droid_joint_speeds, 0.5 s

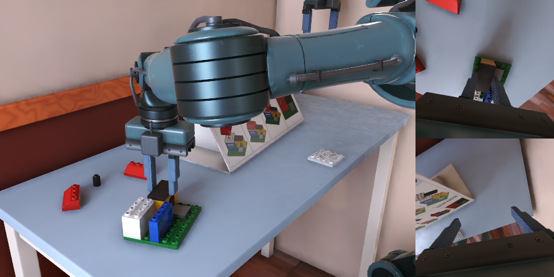R joints 100 38 -82 76 -85 105 -141, 537 -239 245, -1 1 -100, 0 -100 -1, 110. L joints 88 86 -100 110 86 -79 -32, 367 428 58, 0 0 -100, -84 -55 0, 31. Torso joints 293. Base. Camera -191 785 414, 71 -59 -37, -64 -77 0

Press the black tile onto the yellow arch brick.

[0.00, 0.01, 0.00, 0.02, 0.00, 0.00, 0.00, 0.00, 0.03, 0.02, 0.04, 0.04, 0.01, -0.06, 0.01, 0.59, 0.001, 0.000, 0.000, 0.000]
